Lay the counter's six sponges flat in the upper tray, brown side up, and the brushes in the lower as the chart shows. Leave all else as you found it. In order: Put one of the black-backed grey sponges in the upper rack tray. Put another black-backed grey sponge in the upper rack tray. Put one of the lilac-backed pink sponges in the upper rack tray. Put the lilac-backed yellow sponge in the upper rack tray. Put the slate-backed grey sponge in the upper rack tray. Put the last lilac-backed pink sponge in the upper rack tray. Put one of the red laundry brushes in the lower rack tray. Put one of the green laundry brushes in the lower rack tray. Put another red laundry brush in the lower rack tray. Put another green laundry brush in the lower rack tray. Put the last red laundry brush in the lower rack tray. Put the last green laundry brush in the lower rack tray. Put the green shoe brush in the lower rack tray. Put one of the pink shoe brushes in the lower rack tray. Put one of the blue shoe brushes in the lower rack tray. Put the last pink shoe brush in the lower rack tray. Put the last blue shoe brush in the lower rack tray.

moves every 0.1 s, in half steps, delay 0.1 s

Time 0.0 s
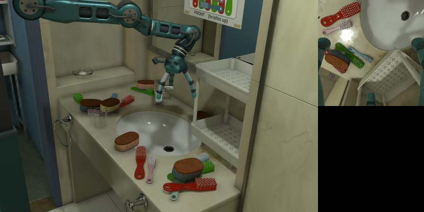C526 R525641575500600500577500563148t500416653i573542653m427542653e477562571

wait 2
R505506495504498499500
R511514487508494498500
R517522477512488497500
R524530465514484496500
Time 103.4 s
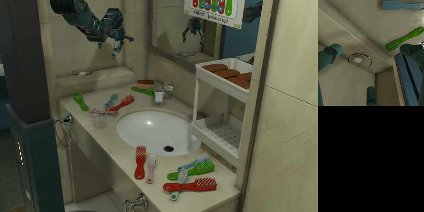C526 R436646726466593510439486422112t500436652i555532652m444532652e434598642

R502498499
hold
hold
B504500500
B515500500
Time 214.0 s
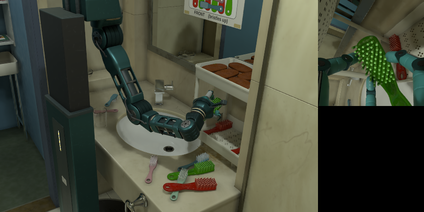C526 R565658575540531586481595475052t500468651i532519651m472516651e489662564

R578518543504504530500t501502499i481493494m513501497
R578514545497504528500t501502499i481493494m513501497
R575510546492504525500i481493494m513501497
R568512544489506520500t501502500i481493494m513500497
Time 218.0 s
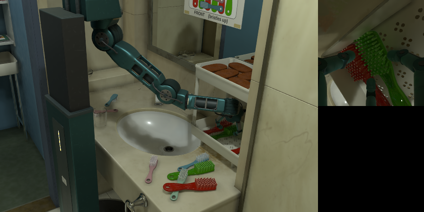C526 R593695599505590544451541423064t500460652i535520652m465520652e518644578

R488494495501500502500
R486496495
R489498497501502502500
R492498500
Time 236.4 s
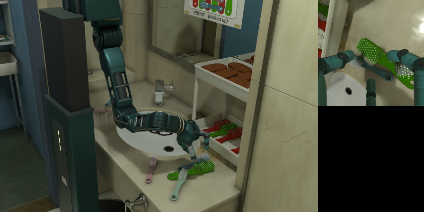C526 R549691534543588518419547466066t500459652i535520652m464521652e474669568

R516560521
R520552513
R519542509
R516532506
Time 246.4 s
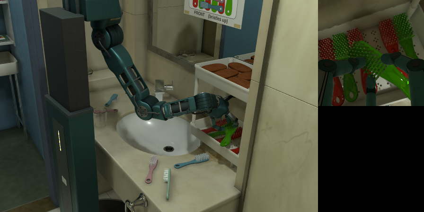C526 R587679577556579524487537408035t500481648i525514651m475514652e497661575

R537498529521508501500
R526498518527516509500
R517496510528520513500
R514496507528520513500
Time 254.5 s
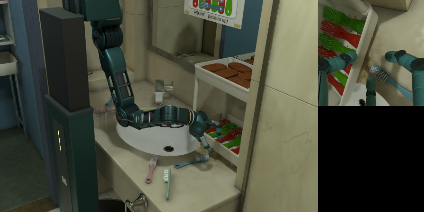C526 R561685542553584515421555473057t500464652i532518652m468519652e476670574

R422524434501542527500
R425520437501546529500
R429518443501548529500
R436516449500546525500
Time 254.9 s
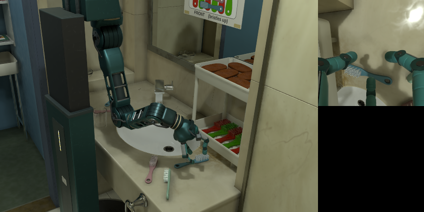C526 R544690528538593501407538501057t500464652i532518652m468519652e470672575

R445514457501540520500
R458510468500532515500
R471506479499522511500
R485504490500512506500
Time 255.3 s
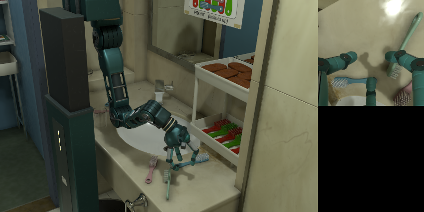C526 R532692519525597493407526527057t500464652i532518652m468519652e468673575

hold
R500500500
hold
R498500501500498500500
R487500497500490500500
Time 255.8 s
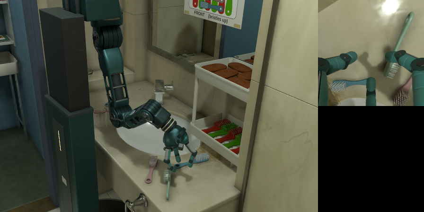C526 R531693518523597493408524530057t500464652i532518652m468519652e468673575

R472500495501480502500
R461498494500472500500
R455498494500470500500
R461500494500476500500
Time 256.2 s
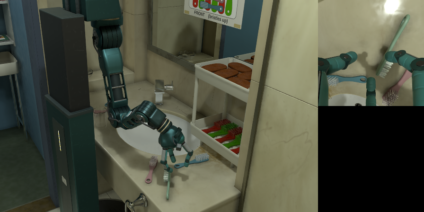C526 R526693518523597495404524518057t500464652i532518652m468519652e467672574

R474500497500482500500
R487500499500490500500
R496500499
hold
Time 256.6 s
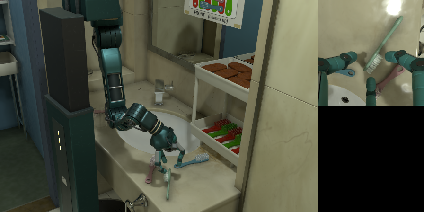C526 R520693517524597498403524504057t500464652i532518652m468519652e465672572

hold
hold
R493514512500492500500
R483528523500484500500
R482542526502484499500
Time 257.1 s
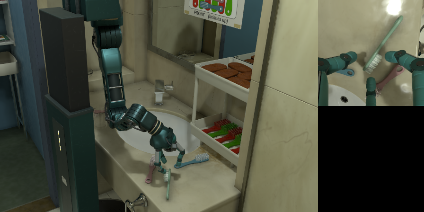C526 R519694518524597499403524502057t500464652i532518652m468519652e464672572

R485548523500486500500
R491550513500492500500
R497546505
R500540500
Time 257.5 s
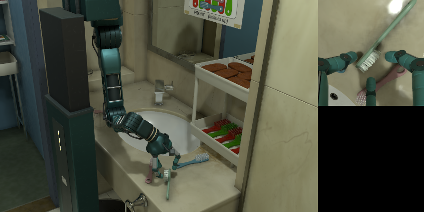C526 R516704522524597501403524492057t500464652i532518652m468519652e461674577

R500530500
R500516500
hold
hold
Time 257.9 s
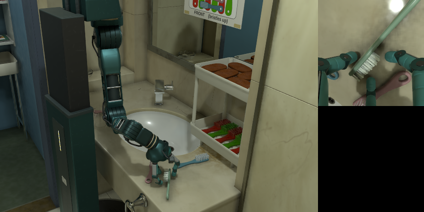C526 R516710522524597502403524492057t500464652i532518652m468519652e461675579

hold
Rt500505500i496497500m504497500
Rt500511500i491495500m509495500
Rt500512500i490494500m510494500
Rt500501500i497498500m504498500
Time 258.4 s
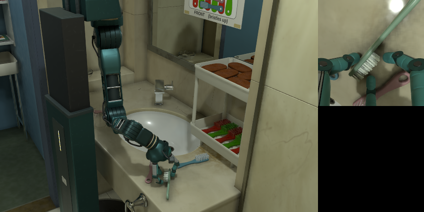C526 R516710522524597502403524493044t500471652i526515652m473516652e461675579

Rt500503498i495497498m504498498
Rt500506497i492495496m507496496
Rt500509497i490494496m509495496
Rt500509498i490494497m508495498
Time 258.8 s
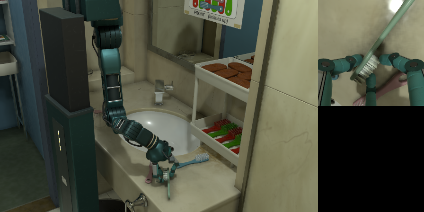C526 R516710522524597502403524493034t500474651i522512651m479512650e461675579

R500488500t500510497i490494496m507496498
R500470500t500511496i490494496
R506446507499496498500
R519426518501492496500t500512496i490493496m506496498
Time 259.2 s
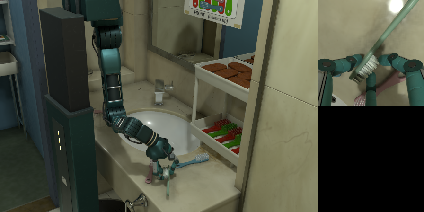C526 R516706523524597502403524492031t500474652i520512651m481511650e461674579

R541426539502484491500
R566442561503474487500i490493496
R580456576504468484500i490493495m506496497
R586464580506466484500i490493495m506496497
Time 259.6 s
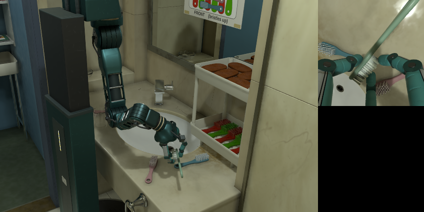C526 R527691533531595507408531478030t500474652i520512652m482511651e464673576

R586468582507468486500i491492495m506496497
R586470582505472488500i491492495m506496497
R587474584504476491500i491492495m505496497
R587476586504480493500i491492495m505496497
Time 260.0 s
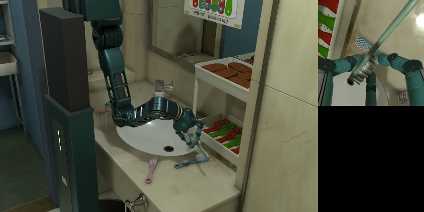C526 R546685551536592517418540460030t500474652i520512651m482511650e471672576

R583482583503484495500i491492495m505496497
R574490575501488498500i492492495m505496497
R560500561500492500500i492491495m505495498
R543508544499496502500i492491495m505495498
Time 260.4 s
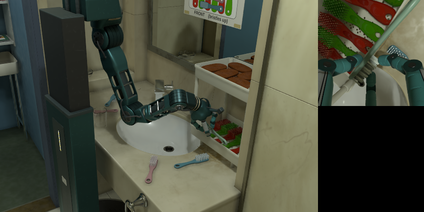C526 R563681568536591523424542451030t500474652i520512651m482511650e481670578

R526508528i492491495m504495498
Ri492491496m504495498
Rt500512495i493491496m504495498
Ri493491496m504495498
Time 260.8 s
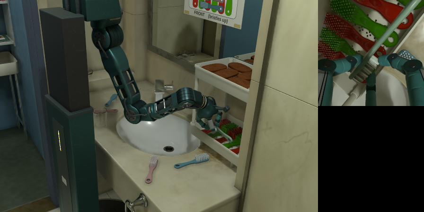C526 R568683573534591522424541450030t500474652i520512651m482511650e484669580

R500500500i493490496m504495498
R506506509i493490495m504495498
R520516521499500502500i493490495m504495498
R533526537495500505500i493490495m503495498
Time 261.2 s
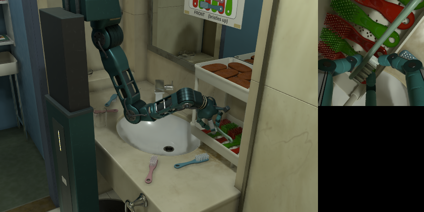C526 R569684574534591522424541450030t500474652i520512651m482511650e484669580

R544534548493500504500i493490496m503495498
R548540553493500504500i493490496m503495498
R540540549493500504500i493490496m503495498
R528534536494500502500i493490496m503495498
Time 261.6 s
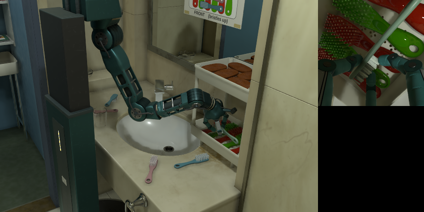C526 R578692584530594518422535448030t500474652i520512651m482511650e488668584

R515524519i493490496m503495498
R505514505i493489496m503495499
R500506500t500512495i493489496m503495499
R500502500t500513495i494490496m505494497
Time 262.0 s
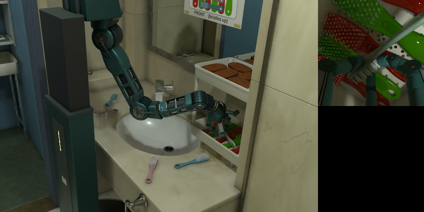C526 R581696588530594516422534447026t500478651i517510650m480511651e490668587

Ri496492498m507493496
Ri496492498m508492496
Rt500510496i496492498m508492496
R500496500i496492497m508492496
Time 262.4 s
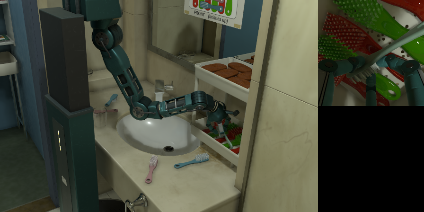C526 R581696588530594516422534448025t500479651i516509650m480511651e489668587

R499494498500496500500i497492497m508492496
R499496496499490502500i497493498m508492496
R498498494499486504500i497493498m508492496
R499498490499486502500i497493498m508491496
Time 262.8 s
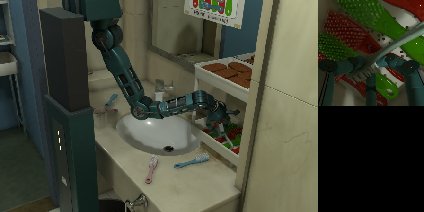C526 R581696587528594517424533444025t500479651i516510650m480511651e491667586

R499498490499486502500i497493497m508491495
R497498490499484502500i497493497m508491495
R498498492501484502500i497493497m508491495
R500498492501484502500i497493498m508491496
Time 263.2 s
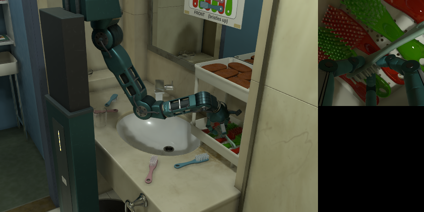C526 R580695585524595519431531435025t500479651i517510650m480511651e494665584

R499500490499484502500i497493498m508491495
R499500490499484502500i497493498m508491495
R498500492499484502500i497493498m508491495
R498500492499486502500i497493498m508491495
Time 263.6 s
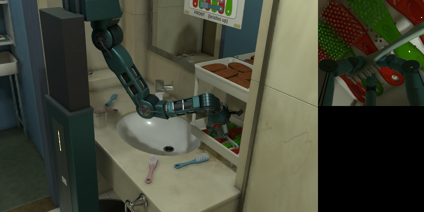C526 R580695583520595522438530427025t500479651i517510650m481511651e497663581

R498500492499486502500i497494498m508490495
R498502492499486502500i497494498m509490495
R498502494501490502500i497494498m509490495
R499504498501496502500i497494498m509490495
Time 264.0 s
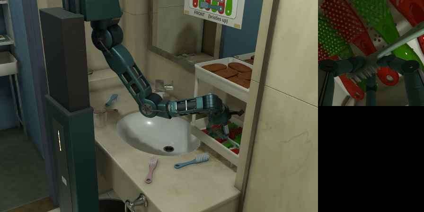C526 R580696582517596523446528421025t500479651i517510651m481511651e500660579

R500504500i497494498m509490495
Ri497494498m509490495
Ri498494499m509490495
Ri498494499m509490495
Ri498495499m509489495
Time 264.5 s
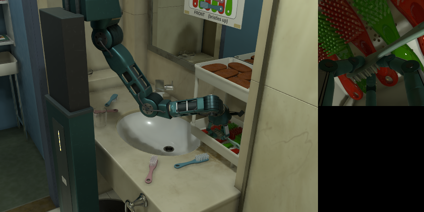C526 R580696582516596523447528420025t500479651i517510651m481511651e501660578

Rt500505498i499497499m505495497
Rt500499500i500500499m501500500
Ri501500500m499500500
Rt500499500i502501500m499501500
Rt500499500m498501500
